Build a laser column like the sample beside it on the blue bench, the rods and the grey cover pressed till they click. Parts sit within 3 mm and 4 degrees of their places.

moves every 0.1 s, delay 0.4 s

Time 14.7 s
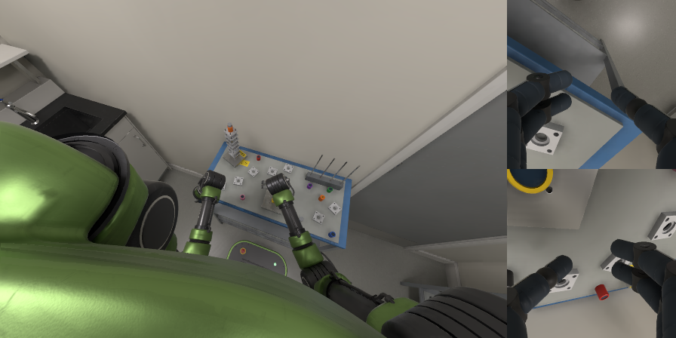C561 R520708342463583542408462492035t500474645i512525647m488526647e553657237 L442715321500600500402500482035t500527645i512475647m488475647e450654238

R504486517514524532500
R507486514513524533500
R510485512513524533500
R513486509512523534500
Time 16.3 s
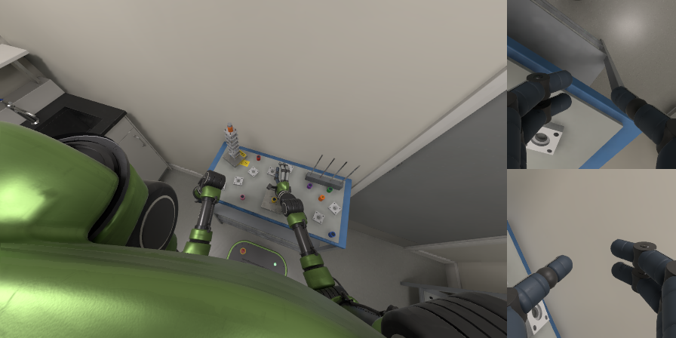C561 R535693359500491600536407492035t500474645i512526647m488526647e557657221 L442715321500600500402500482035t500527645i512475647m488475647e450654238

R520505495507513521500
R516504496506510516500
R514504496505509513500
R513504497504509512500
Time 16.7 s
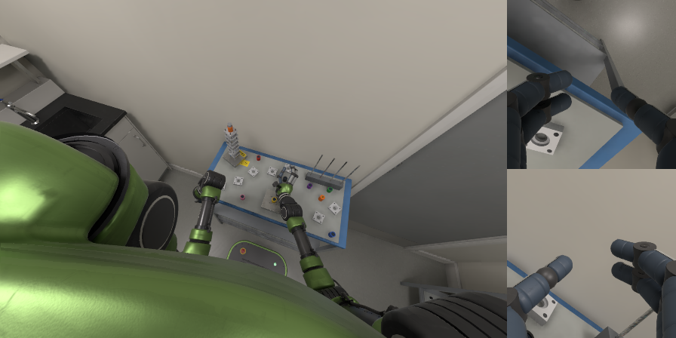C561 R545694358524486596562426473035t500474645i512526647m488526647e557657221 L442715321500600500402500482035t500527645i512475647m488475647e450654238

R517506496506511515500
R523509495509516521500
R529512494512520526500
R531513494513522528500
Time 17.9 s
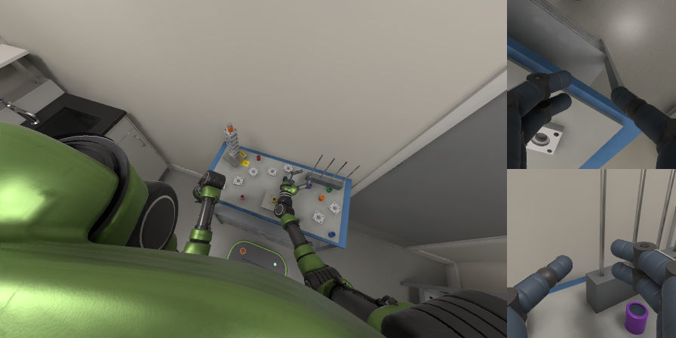C561 R568703354577497564563493423035t500474645i512526647m488526647e555657233 L442715321500600500402500482035t500527645i512475647m488475647e450654238

hold
R507500504t500504500i500496500m500496500
R513500509i500495500m500495500
R518499513t500504500i500495500m500495500
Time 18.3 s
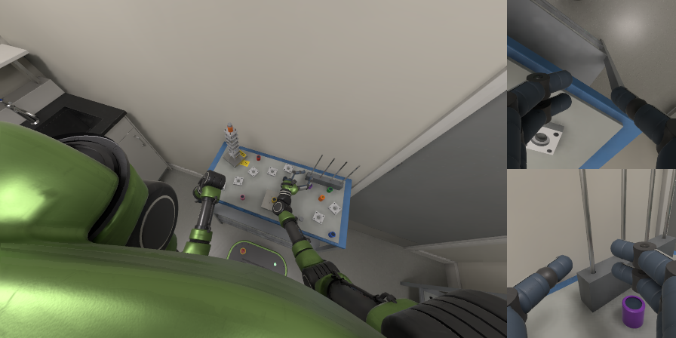C561 R570704353582500557557500418035t500474645i512526647m488526647e553657237 L442715321500600500402500482035t500527645i512475647m488475647e450654238

R518499513t500509497i500493498m500493498
R516499511t500501500i500499500m500499500
R513499509t500508497i500493498m500493498
R509500505500499501500t500497502i500502501m500502501
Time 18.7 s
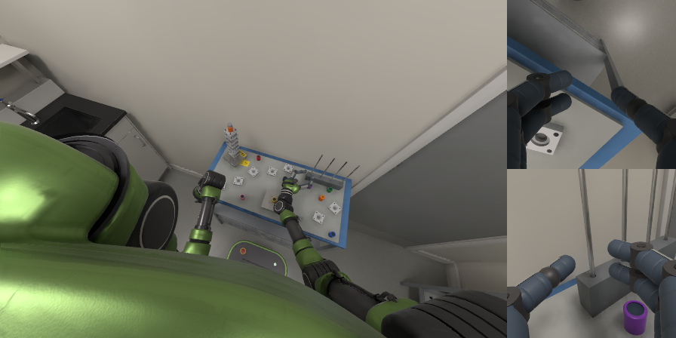C561 R573704355582500557557500418028t500477645i512522647m488522647e553657238 L442715321500600500402500482035t500527645i512475647m488475647e450654238

Ri500502501m500502501
hold
hold
hold
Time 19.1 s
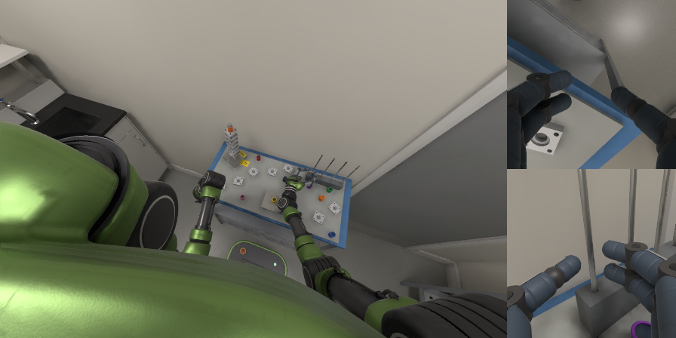C561 R577704358582500557557500418019t500482644i512518646m488518646e554656241 L442715321500600500402500482035t500527645i512475647m488475647e450654238

Rt500506500i500495500m500495500
hold
Rt500506500i500495500m500495500
Rt500506500i500495500m500495500
Rt500506500i500495500m500495500
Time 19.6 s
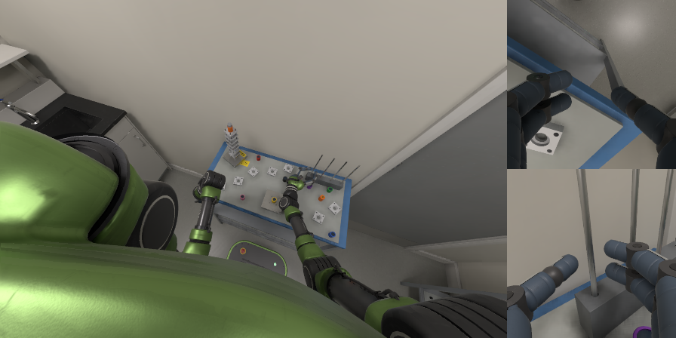C561 R579704359582501558558500418023t500479646i512520647m488520647e554656242 L442715321500600500402500482035t500527645i512475647m488475647e450654238

Rt500506500i500495500m500495500
Rt500506500i500494500m500494500
Rt500501500i500494500m500494500
Rt500504498i500497499m500498499
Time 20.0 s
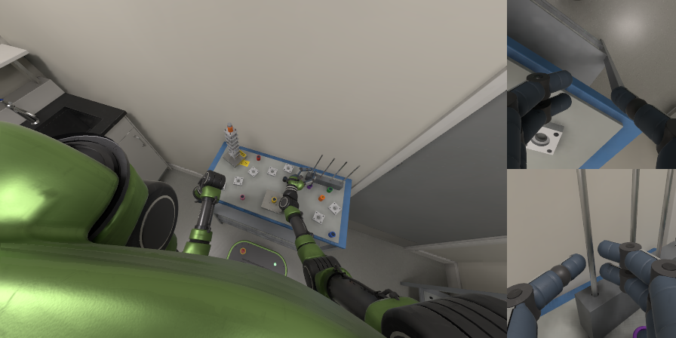C561 R578704359582501558558500418009t500487646i512514647m488514647e554656242 L442715321500600500402500482035t500527645i512475647m488475647e450654238

Rt500507496i500496497m500496497
Rt500511494i500495496m500494496
Rt500510496i500494497
Rt500508496i500493497
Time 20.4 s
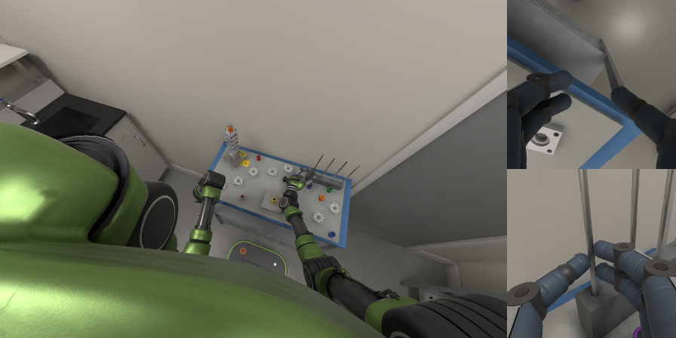C561 R578704359582501558558500418003t500490647i512510648m488510648e554656242 L442715321500600500402500482035t500527645i512475647m488475647e450654238

Rt500507497
hold
hold
R500488499
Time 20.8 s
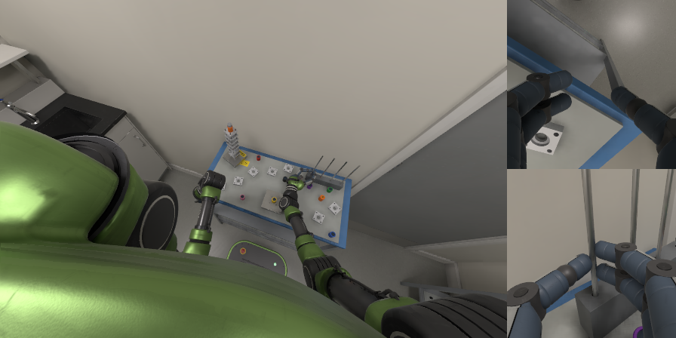C561 R578704359582501558558500418001t500492645i512511647m488510647e554656242 L442715321500600500402500482035t500527645i512475647m488475647e450654238

R500477499
R500467499
R499463498
R495466497501500499500
R489473495
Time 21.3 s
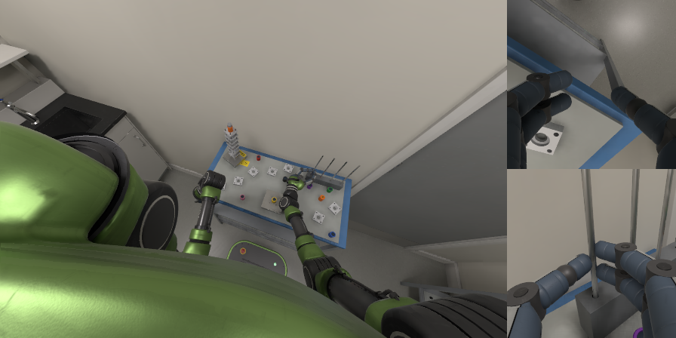C561 R578703359582501558558500418001t500492645i512511647m488510647e554656241 L442715321500600500402500482035t500527645i512475647m488475647e450654238

R478481491501496499500
R468487485500492500500
R457492477500488500500
R450496471500486500500
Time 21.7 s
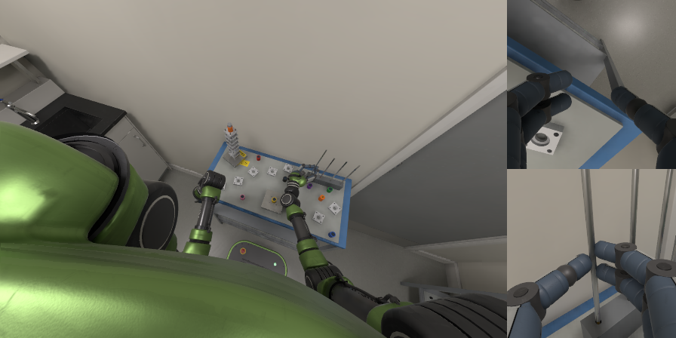C561 R578692359582500558558500418001t500492645i512511647m488510647e555657235 L442715321500600500402500482035t500527645i512475647m488475647e450654238

R446500466500485500500
R444503465500484500500
R444505464500485500500
R443507465501485499500
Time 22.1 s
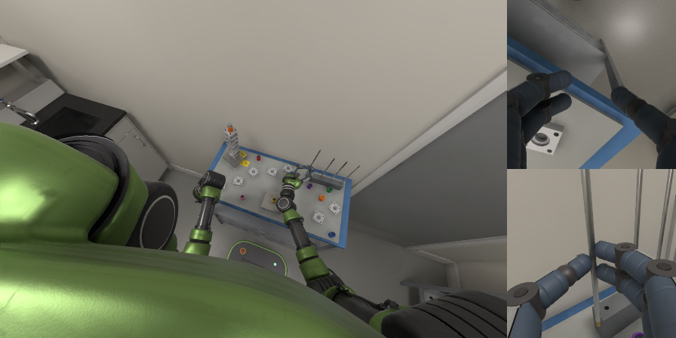C561 R567688354576500565565500424001t500492645i512511647m488510647e556657228 L442715320500600500402500482035t500527645i512475647m488475647e450654238

R444508466501486499500
R446510468501487500500
R453512470500489500500
R460514474500490500500
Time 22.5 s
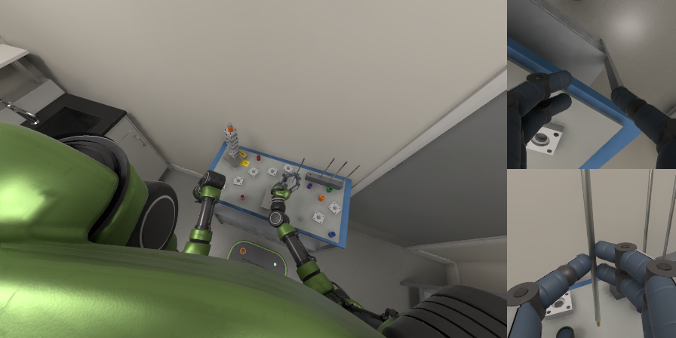C561 R549689344564501577577500436001t500492645i512511647m488510647e560657218 L442715321500600500402500482035t500527645i512475647m488475647e450654238

R469515478500492500500
R477514483500494500500
R487509489500496500500
R494505494
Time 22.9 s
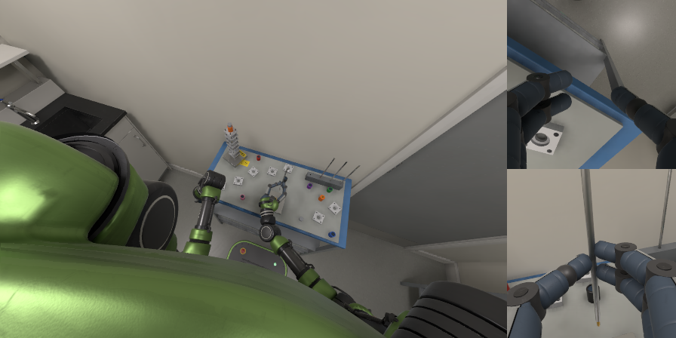C561 R531692334553500585585500447001t500492645i512511647m488510647e564657215 L442715321500600500402500482035t500527645i512475647m488475647e450654238

R498501497
hold
hold
hold
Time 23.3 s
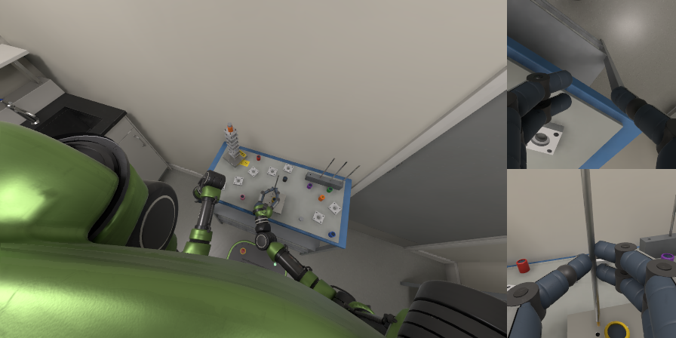C561 R524697329547500588588500453001t500492645i512511647m488510647e566657216 L442715321500600500402500482035t500527645i512475647m488475647e450654238

R499500500498500500500
R499500501496500500500
R498501501
R499502501
R500505500
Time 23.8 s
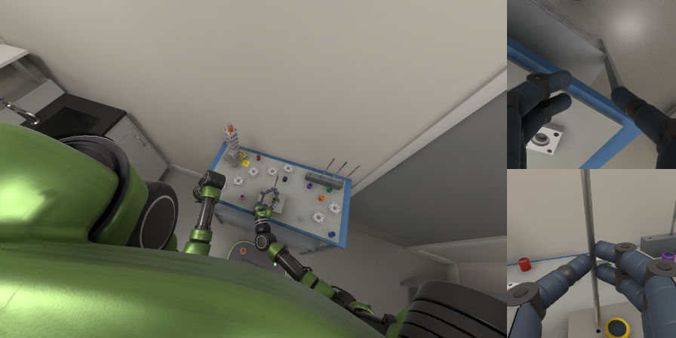C561 R524697328547500589589500453001t500492645i512511647m488510647e566656216 L442715321500600500402500482035t500527645i512475647m488475647e450654238

R500507499
R500508499
R500507499
R500506499
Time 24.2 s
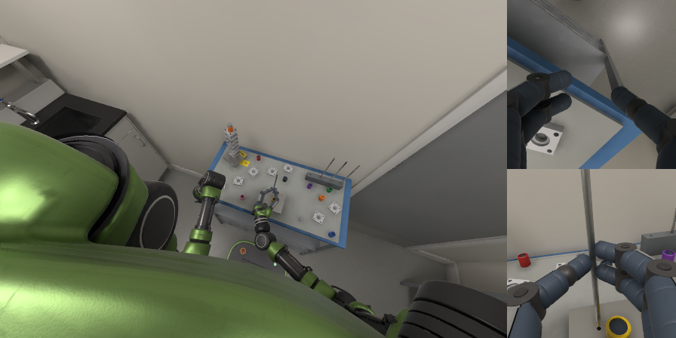C561 R523698329547503588589498454001t500492645i512511647m488510647e566656216 L442715321500600500402500482035t500527645i512475647m488475647e450654238

R500504500t500506498i500492497m500492497
hold
hold
R500500499
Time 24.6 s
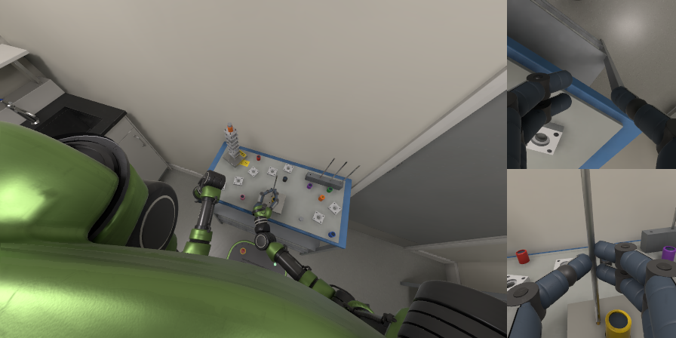C561 R523700329547503588589498453001t500492645i512511647m488510647e565657216 L442715321500600500402500482035t500527645i512475647m488475647e450654238

hold
hold
Rt500504499i500496499m500496499
Rt500501500i500499500m500499500
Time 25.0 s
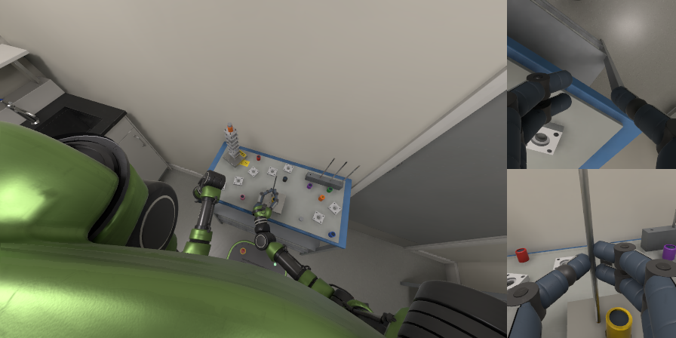C561 R523701329547503588588498453001t500491645i512510646m488510646e565657217 L442715321500600500402500482035t500527645i512475647m488475647e450654238

Rt500499500i500502500m500501500
Rt500497500i500503500m500503500
Rt500496499i500504499m500504499
Rt500491500i500507500m500508500
Rt500491500i500507500
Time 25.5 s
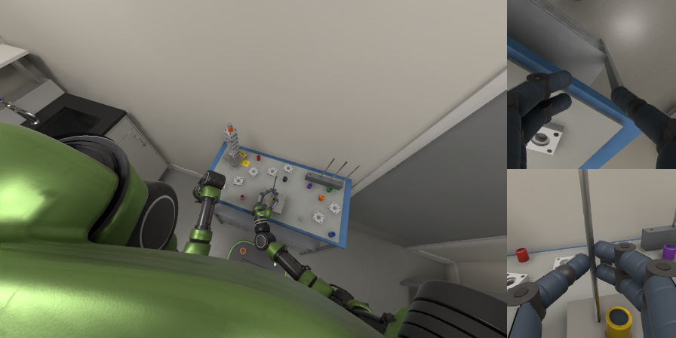C561 R523701329547503588589498453003t500491646i512510647m488510647e565657217 L442715321500600500402500482035t500527645i512475647m488475647e450654238

Rt500493500
hold
Rm500501500
R500492499
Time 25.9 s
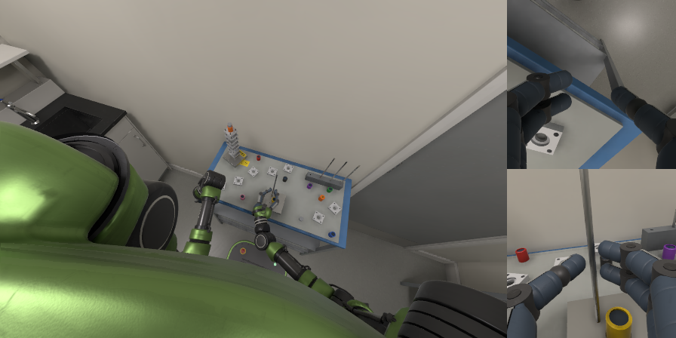C561 R523701329547503588589498453015t500484646i512516647m488516647e565657217 L442715321500600500402500482035t500527645i512475647m488475647e450654238

R500479499
R500464499501500500500
R500451499
R500442499502500500500
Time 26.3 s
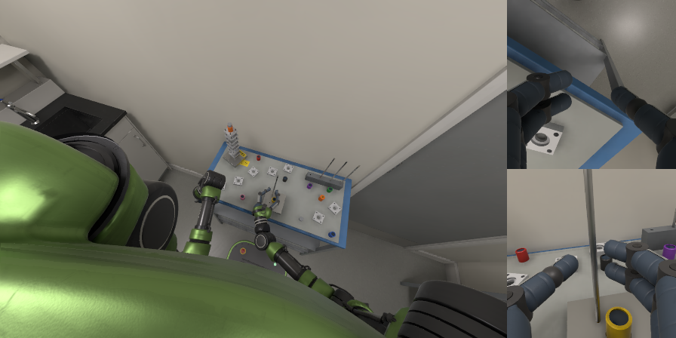C561 R523701329547503588589498453023t500479646i512520647m488519647e565657217 L442715321500600500402500482035t500527645i512475647m488475647e450654238

R500437499
R500436499502500500500
R500437499502500500500
R500442499
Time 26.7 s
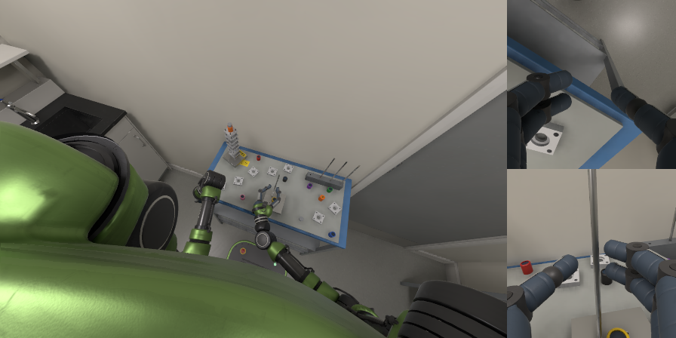C561 R523692329547503588588498453024t500479646i512520647m488520647e568656214 L442715321500600500402500482035t500527645i512475647m488475647e450654238

R500448500502500500500
R500457499
R500465499
R500475499
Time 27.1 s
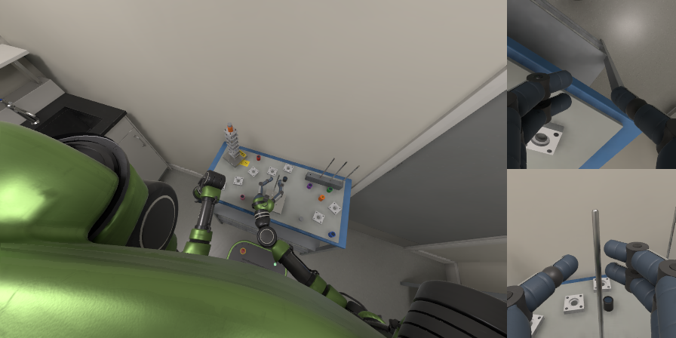C561 R523669329547502588588500453024t500479646i512520647m488520647e572655210 L442715321500600500402500482035t500527645i512475647m488475647e450654238

R500485499
hold
hold
hold
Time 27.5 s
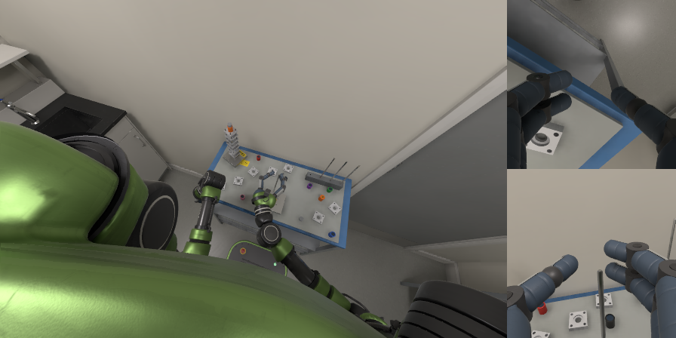C561 R523656329547501589589500453024t500479646i512520647m488520647e573655209 L442715321500600500402500482035t500527645i512475647m488475647e450654238

hold
R498500509
R496500518
R494499526
R492500528
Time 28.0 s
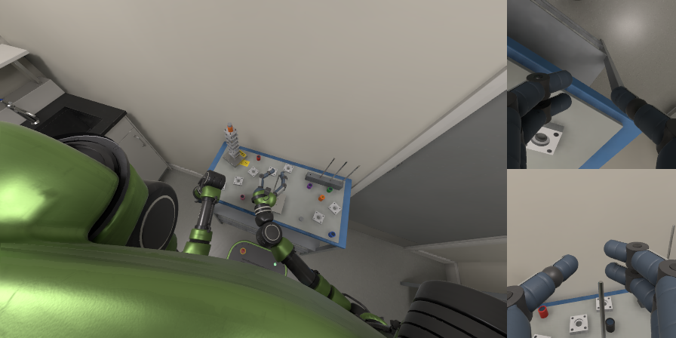C561 R523653329547501588588500453024t500479646i512520647m488520647e573655209 L442715321500600500402500482035t500527645i512475647m488475647e450654238

R493504523
R495509517
R498511509
R499510503
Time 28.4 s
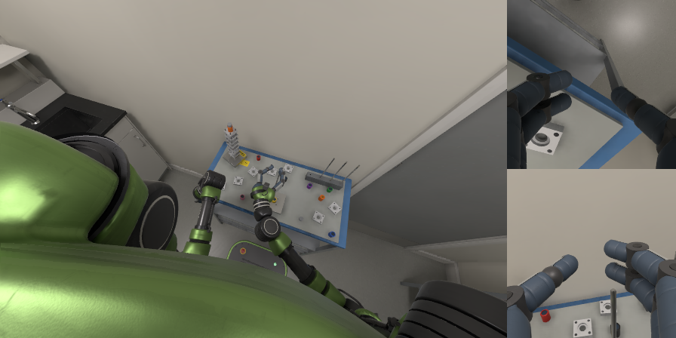C561 R522653334547500588588500453024t500479646i512520647m488520647e569656212 L442715321500600500402500482035t500527645i512475647m488475647e450654238

R498507497
R495503494
R492503492
R492504492
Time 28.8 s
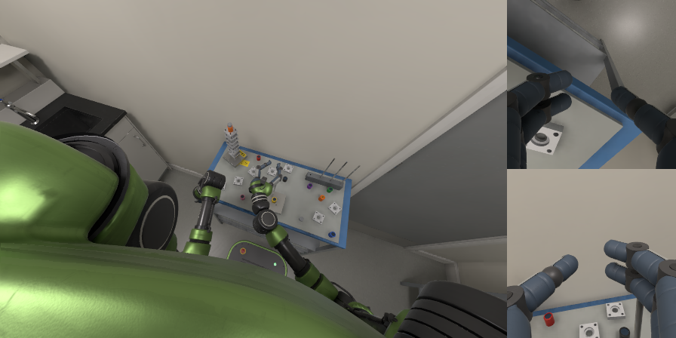C561 R521656340547500588588500453024t500479646i512520647m488520647e565657215 L442715321500600500402500482035t500527645i512475647m488475647e450654238

R494507494m500501499
R497510496
hold
R500508498
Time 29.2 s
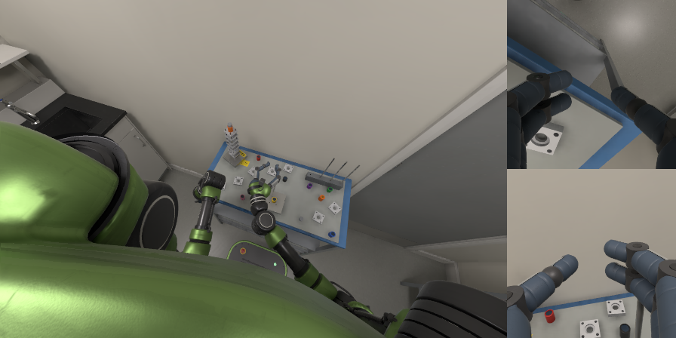C561 R519657339547500588588500453024t500479646i512520647m488520647e565657216 L442715321500600500402500482035t500527645i512475647m488475647e450654238

R501500498
R503492497
R507487496m500499500
R510483494
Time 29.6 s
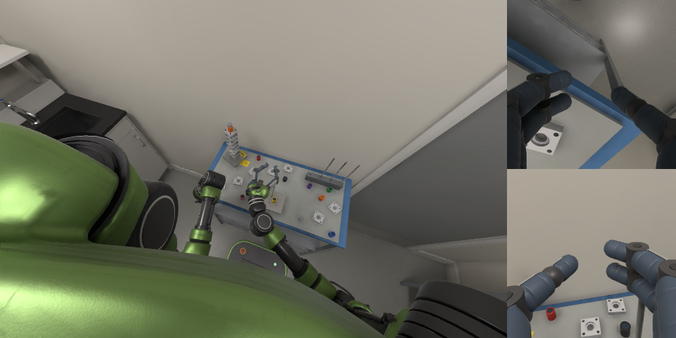C561 R517657338546500589589499454024t500479646i512520647m488521646e565657217 L442715321500600500402500482035t500527645i512475647m488475647e450654238

R509487494
hold
R502497497501500500500
hold
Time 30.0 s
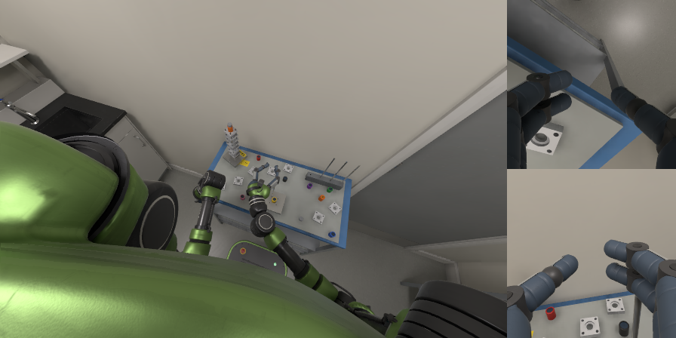C561 R518655337546501589589499454024t500479646i512520647m488520646e566657215 L442715321500600500402500482035t500527645i512475647m488475647e450654238

hold
hold
hold
R508499500499501504500
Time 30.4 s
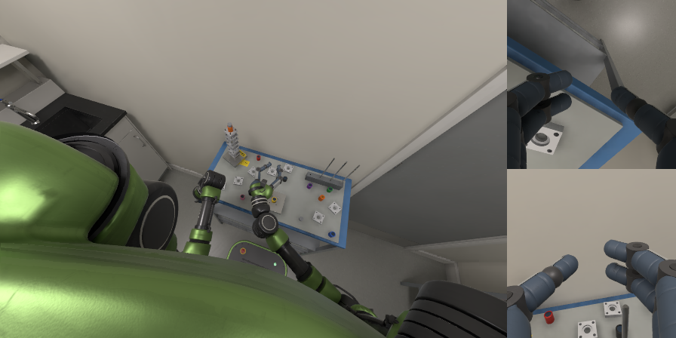C561 R520653336546500589589500454024t500479646i512520647m488520646e567656214 L442715321500600500402500482035t500527645i512475647m488475647e450654238

R517500501497502510500
R532502502495504518500
R544506503494505525500
R557511505495504528500
